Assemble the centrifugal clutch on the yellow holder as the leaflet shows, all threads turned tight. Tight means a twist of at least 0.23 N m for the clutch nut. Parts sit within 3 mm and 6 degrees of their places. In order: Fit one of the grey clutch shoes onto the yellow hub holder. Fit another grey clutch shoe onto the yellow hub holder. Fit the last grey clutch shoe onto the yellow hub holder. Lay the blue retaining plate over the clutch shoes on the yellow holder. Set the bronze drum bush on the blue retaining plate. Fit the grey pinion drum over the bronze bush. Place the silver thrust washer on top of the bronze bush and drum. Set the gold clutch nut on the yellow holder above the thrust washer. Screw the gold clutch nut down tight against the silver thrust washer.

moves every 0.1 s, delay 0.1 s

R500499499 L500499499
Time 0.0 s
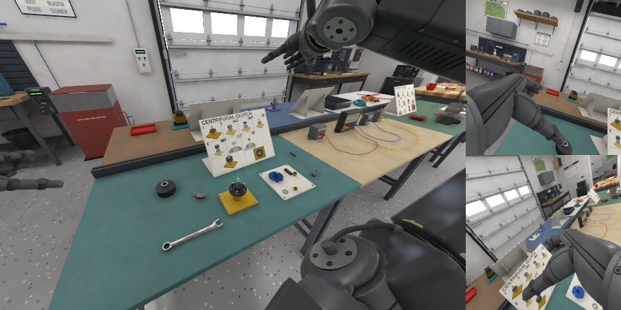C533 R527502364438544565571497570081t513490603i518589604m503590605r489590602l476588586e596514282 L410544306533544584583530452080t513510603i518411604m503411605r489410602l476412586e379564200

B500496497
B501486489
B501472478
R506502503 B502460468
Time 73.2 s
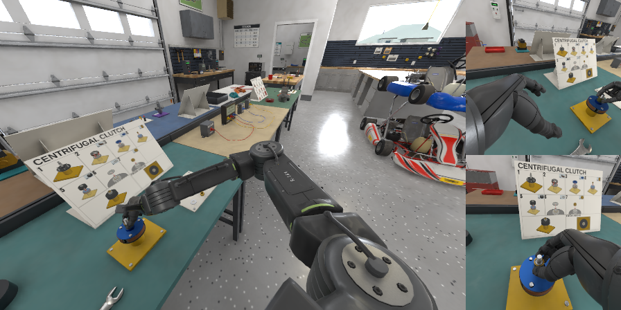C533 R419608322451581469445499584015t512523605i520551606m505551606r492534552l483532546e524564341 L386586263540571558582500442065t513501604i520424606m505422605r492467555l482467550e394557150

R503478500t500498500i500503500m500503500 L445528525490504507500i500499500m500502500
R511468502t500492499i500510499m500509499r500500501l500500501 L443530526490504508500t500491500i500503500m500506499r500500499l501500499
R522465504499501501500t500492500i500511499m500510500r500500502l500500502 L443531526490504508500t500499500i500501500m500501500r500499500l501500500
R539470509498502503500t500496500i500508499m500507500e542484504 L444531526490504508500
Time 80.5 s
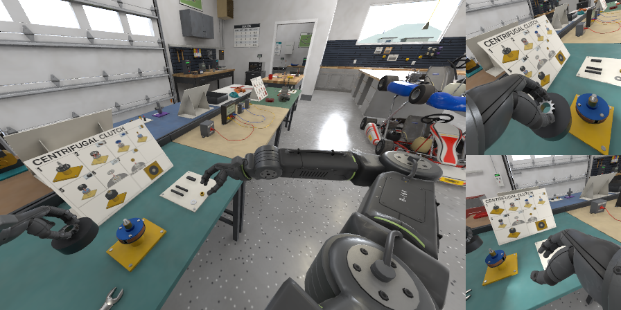C533 R480585336434567467456500590034t512516605i520562605m505562605r492534555l482533550e593557315 L398592311539590519544500410024t511480604i521445605m505442605r492467551l483468546e381567209

L556484529500511500500
L545492523501510500500e509497533
L532502516501508500500e508500525
L518505508
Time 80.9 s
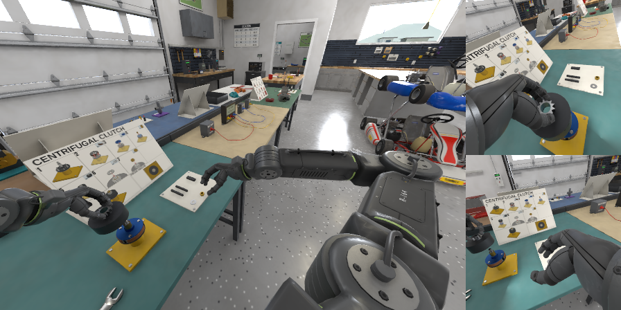C533 R480585336434567467456500590034t512516605i520562605m505562605r492534555l482533550e593557315 L414588319541590515534500406024t511480604i521445605m505442605r492467551l483468546e384566220

hold
L503501500
hold
hold
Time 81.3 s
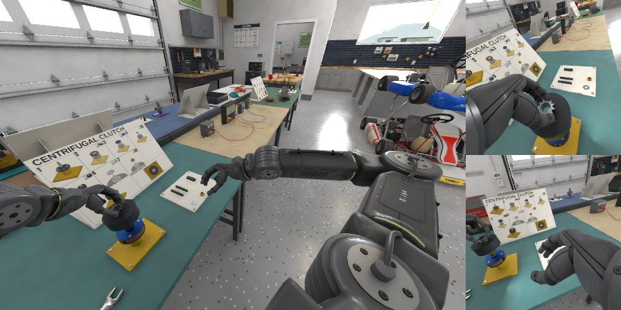C533 R480585336434567467456500590034t512516605i520562605m505562605r492534555l482533550e593557315 L418590321541590514531500405024t511480604i521445605m505442605r492467551l483468546e384567222

hold
L501501498498500503500
L501503498496500506500
L501508498496500506500
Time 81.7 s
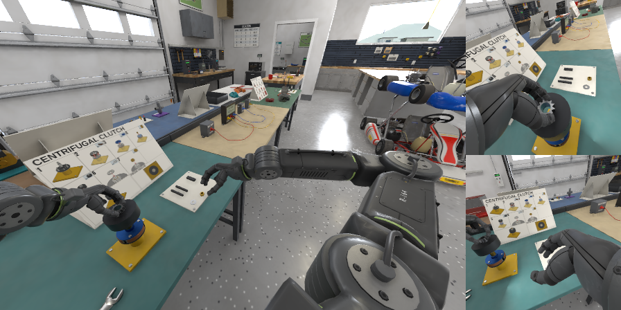C533 R480585336434567467456500590034t512516605i520562605m505562605r492534555l482533550e593557315 L418591321539591512531500405024t511480604i521445605m505442605r492467551l483468546e385566222

L501512499
L501516499
L500517499
L500517498
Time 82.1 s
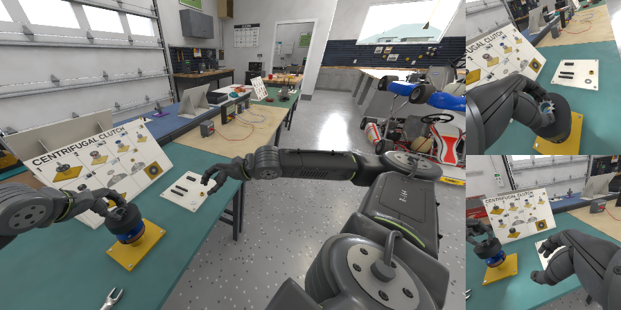C533 R480585336434567467456500590034t512516605i520562605m505562605r492534555l482533550e593557315 L418595321536593510531498405024t511480604i521445605m505442605r492467551l483468546e385568223

L500517498
L500517498
L500516498
L500515498
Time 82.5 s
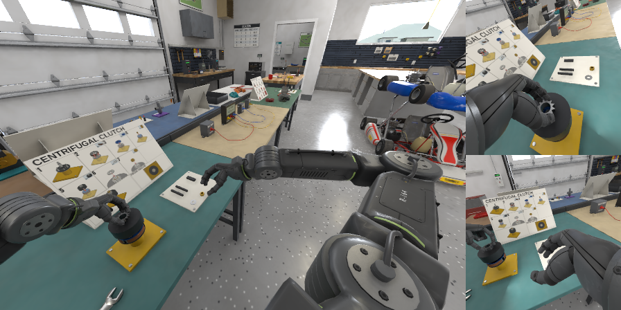C533 R480585336434567467456500590034t512516605i520562605m505562605r492534555l482533550e593557315 L418601321536593510531498405024t511480604i521445605m505442605r492467551l483468546e385571223

L500514498
L500513499
L500512499
L500508499
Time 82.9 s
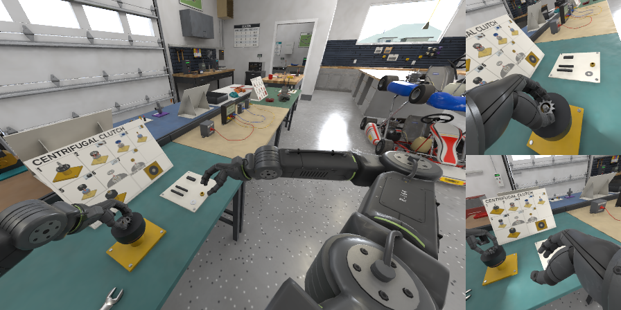C533 R480585336434567467456500590034t512516605i520562605m505562605r492534555l482533550e593557315 L418606321536593510531498405024t511480604i521445605m505442605r492467551l483468546e386573222

hold
hold
hold
hold
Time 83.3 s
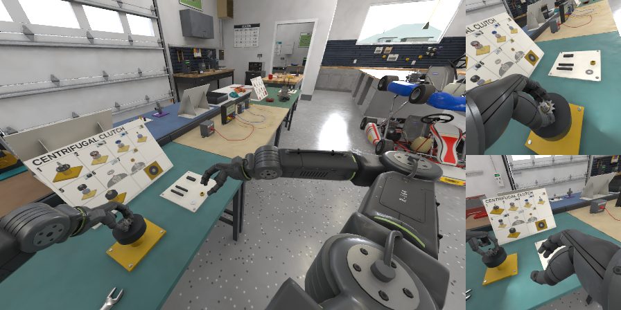C533 R480585336434567467456500590034t512516605i520562605m505562605r492534555l482533550e593557315 L418607321536593510531498405024t511480604i521445605m505442605r492467551l483468546e386574222

Ri500501500
Rt500497500i499504501m500497498
Rt500489501i497513502m499485489
Rt500480500i496521500m499475473
Rt501479499i495520498m500480466
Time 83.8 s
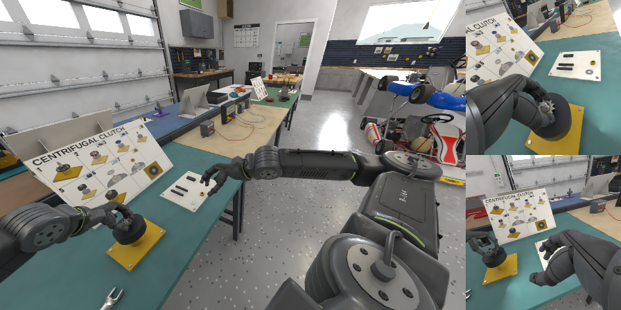C533 R480585336434567467456500590043t512505605i518576607m504546592r492534555l482533550e593557315 L418607321536593510531498405024t511480604i521445605m505442605r492467551l483468546e386574222

Rt501484498i495513497m501491471
Rm501498487
Rm501499495
Rm500500497
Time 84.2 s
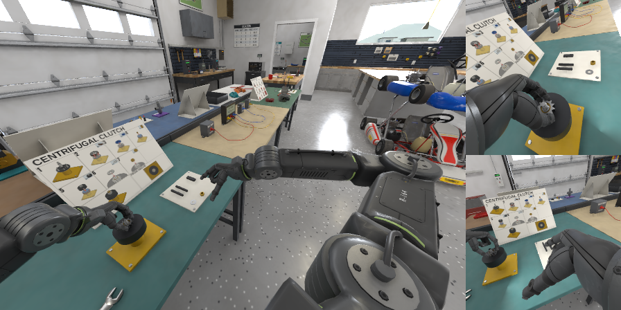C533 R480585336434567467456500590060t513490603i513589604m505537562r492534555l482533550e593557315 L418607321536593510531498405024t511480604i521445605m505442605r492467551l483468546e386574222

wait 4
R495502504503499496500t500505501i500495501 L500500498t502484496i499508498m500508497
R490507510506498490500t500509500i500490498 Lt500499500i500501500m500501500
R482517517508498485500t500511495i500489494 L500501499t500501500i500499500m500499500
R477525522510497481500t500513488i500488487 L500499499t500501500i500498500m500498500
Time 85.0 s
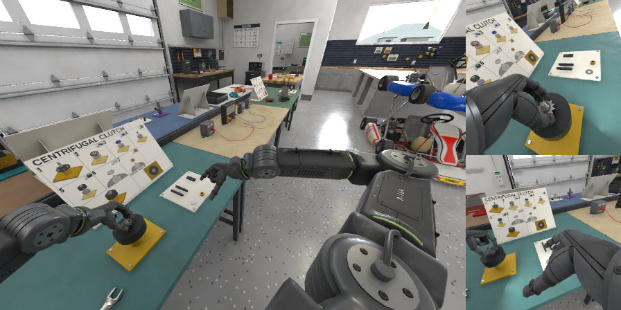C533 R478586338438572468455500589049t513497604i513580604m505537562r492534555l482533550e589557320 L418607321536593510531499405027t511482605i521444605m505442606r492467551l483468546e386574222

R474533525512497479500t500511487i500489489 L500489499t500501500i500498500m500498500
R473537527513497478500t500511491i500490493e450500536 L499477497t500502500i500497500m500497500e497486500
R472539527513497477500t499502499i500499500 L495469487501497498500t501507500i500492500m500493500r500500502l500500501
R472540527514497477500t499500499i500498500 L490467474502493495500t502508500i499490500m500492500r500500503l500500502
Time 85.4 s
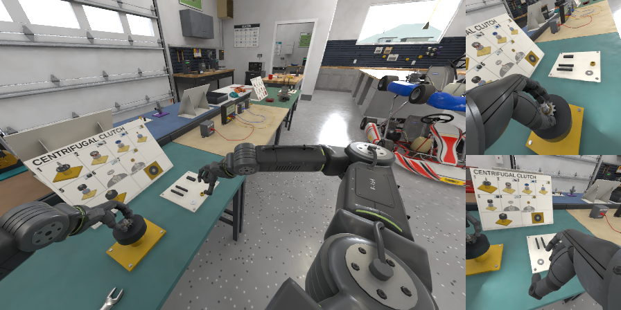C533 R470599348459588477451500587027t513512591i513566592m505537562r492534555l482533550e575557331 L418603320536593511532499405035t511486605i521439606m505437606r492467551l483468546e385571222

R472541527514496478500t500502499 L483472457503487492500t501505500l500500503
R472542526515496478500t501506498i501495498m500500499l500500499 L477478444505483490500
R474543525514497479500t501502499i500499499m501500500l501500500 L473483435506481488500r500500502l500499502
R476542522514497480500t500501500i500498500m501500500 L473485432507480488500
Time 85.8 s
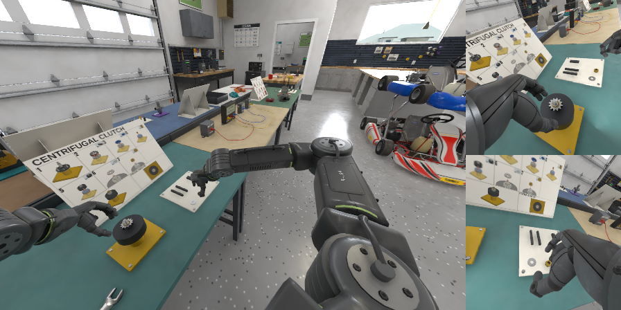C533 R462612357482598489447500585023t513515590i514563591m505537562r492534555l482533550e558559338 L412595306542588522546500411046t512491605i520432605m505431606r492467554l482468549e381570204

R481538517512498483500i500501500m500500501e453508510 L473486430507480488500t501499500
R487532512509498487500i500501500e463507506 L473487430508479488500
R493521507506499492500e477505503 L474487430509479488500
Re486501502 L474487430510480489500
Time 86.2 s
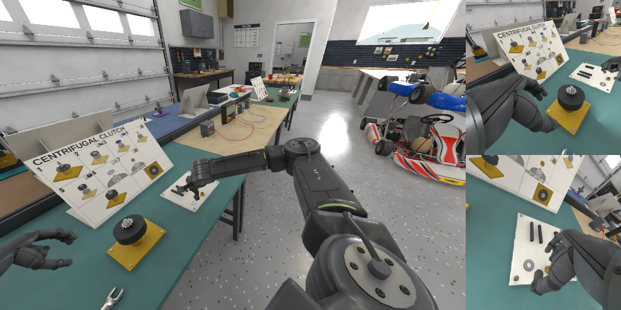C533 R458623362498600498445501584023t513514590i513564591m505537563r492534555l483533550e546562341 L404591288546581537563500422046t513490605i520432605m505431606r492467555l482467550e382567177

L476487432510480490500e533471415
Re498502500 L477488437509482491500
R500499500501500500500 L481489447508484493500
L486492459506488495500
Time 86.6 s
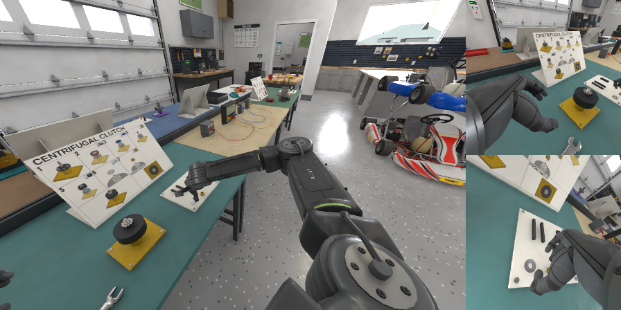C533 R457625363500600500445500584023t513514590i513564591m505537563r492534555l483533550e544562342 L396587269544571555578500437046t513490605i520432605m505431606r492467555l482467550e393558152

L491495474504492497500
hold
hold
hold
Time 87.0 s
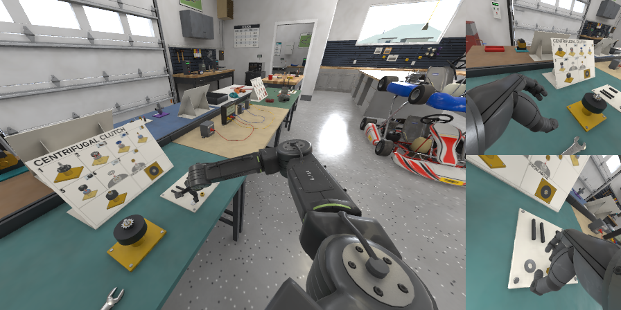C533 R457625363500600500445500584023t513514590i513564591m505537563r492534555l483533550e544563342 L393585261541567562583500444046t513490605i520432605m505431606r492467555l482467550e398554145

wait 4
L502500499
hold
hold
hold
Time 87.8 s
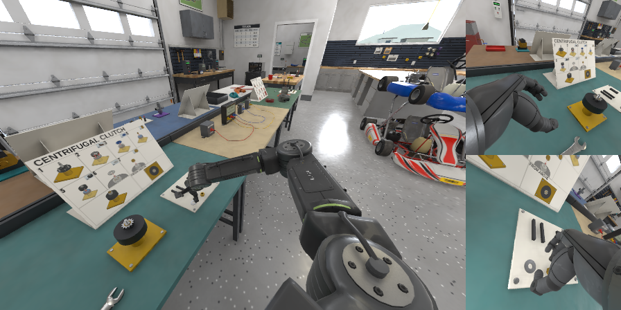C533 R457625363500600500445500584023t513514590i513564591m505537563r492534555l483532550e544563342 L393586261541567562583500444046t513490605i520432605m505431606r492467555l482467550e399554145

hold
R501508499
R501516499 L501499500
R501522499
R501523499
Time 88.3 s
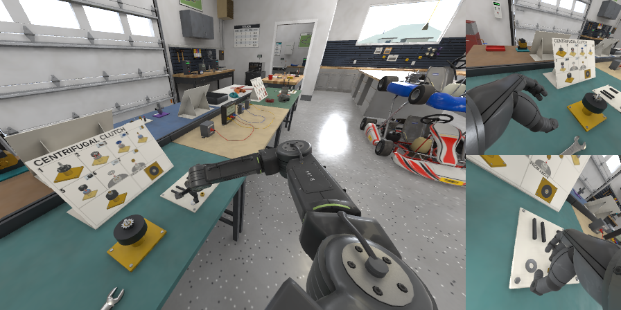C533 R457628363500600500445500583023t513514590i513564591m505537563r492534555l483533550e543564341 L393586261541567562583500444046t513490605i520432605m505431606r492467555l482467550e399554145

R501519499
R501514499
R501508499
R501505499
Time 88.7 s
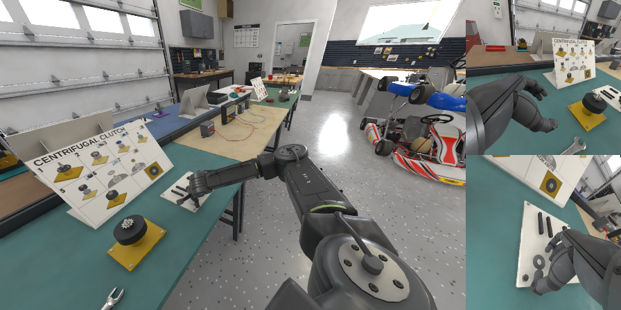C533 R457634363500600500445500583023t513514590i513564591m505537563r492534555l483533550e543567341 L393586261541567562583500444046t513490605i520432605m505431606r492467555l482467550e399554145

hold
hold
hold
R501499500
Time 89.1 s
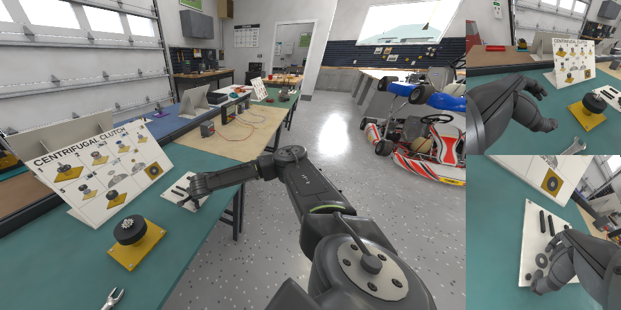C533 R457635363500600500445500584023t513514590i513564591m505537563r492534555l483533550e543567341 L393586261541567562583500444046t513490605i520432605m505431606r492467555l482467550e399554145

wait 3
Rt501502500i500498500
Rt501504500i500495500
Rt501504500
Ri501495500
Rt500502500i500496500
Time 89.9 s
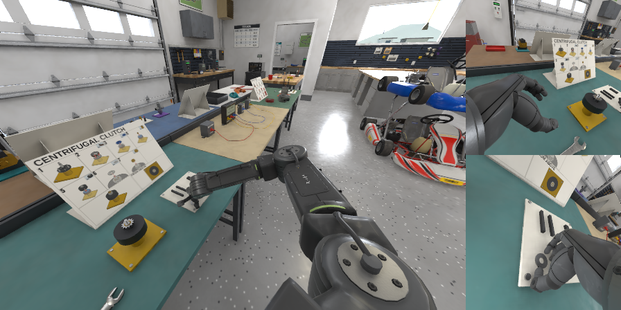C533 R457635363500600500445500584016t514519591i514558591m505537563r492534555l483532550e543567341 L393586261541567562583500444046t513490605i520432605m505431606r492467555l482467550e399554145

Rt500502500i500496501
Rt500503500i500496501
Rt501503500i501495500
Rt501504500i501494500
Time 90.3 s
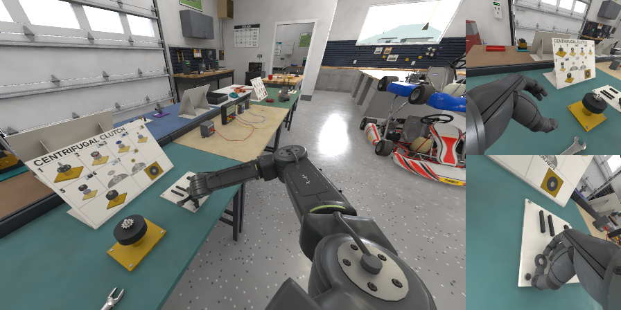C533 R457635363500600500445500584013t514521591i514555592m505537563r492534555l483533550e543567341 L393586261541567562583500444046t513490605i520432605m505431606r492467555l482467550e398554145

Rt500501499i500497498m500500499
Rt500504498i501495497m500500497r500500498l500500498
hold
Rm500500497r500500497l500500498
Rm500500497l500500498
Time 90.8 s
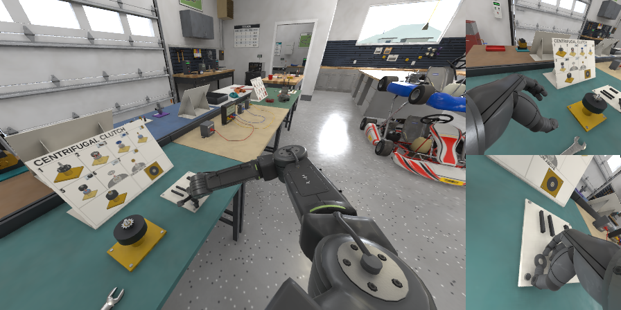C533 R457635363500600500445500584012t514521591i515555592m505537560r492534553l483533548e543567341 L393586261541567562583500444046t513490605i520432605m505431606r492467555l482467550e398554145

hold
Rm500500497r500500498l500500498
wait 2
R501496500m500501498r500501498l500501499
R501492500e501494501
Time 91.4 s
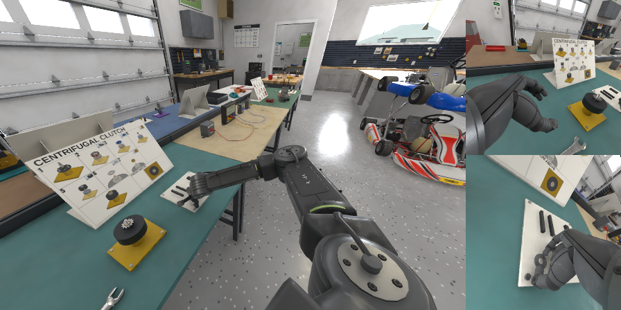C533 R457635363500600500445500584012t514521591i515555592m505537556r492534551l482533546e543567341 L393586261541567562583500444046t513490605i520432605m505431606r492467555l482467550e398554145

R501487500e501492501
R500484498e501492501
R497478495500498500500r499501499l500501499e501489501
R491473489500495500500
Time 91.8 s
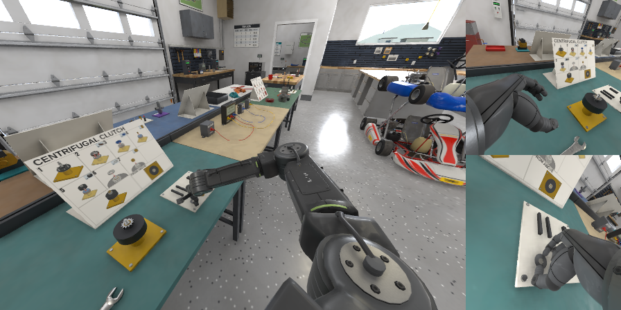C533 R457631363500600500445500584013t514521591i515555592m505538554r492535549l482534545e543564341 L393585261541567562583500444046t513490605i520432605m505431606r492467555l482467550e399554145

R482467480500491500500
R472464469500488500500
R464463460500486500500
R458464454500484500500e466484501
